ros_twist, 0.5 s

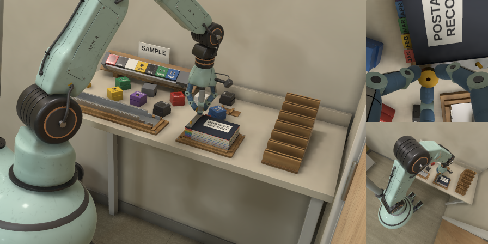R 467 -40 81, 1 0 -100, -95 31 -1, 19, tips 0 -17 146, 17 9 146, -14 9 146. Base. Camera -449 -803 698, 64 59 -49, 70 -71 7

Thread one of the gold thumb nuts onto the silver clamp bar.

twist: {linear: {x: 0.001, y: 0.000, z: -0.015}, angular: {x: 0.00, y: 0.00, z: 0.00}}
gripper: {position: 0.004}
thumb: {thumb_x: 0.000, thumb_y: 0.000, thumb_z: 0.000}
index: {index_x: 0.000, index_y: 0.000, index_z: 0.000}
middle: {middle_x: 0.000, middle_y: 0.000, middle_z: 0.000}
cmd_vel: {linear: {x: 0.000, y: 0.000}, angular: {z: 0.000}}
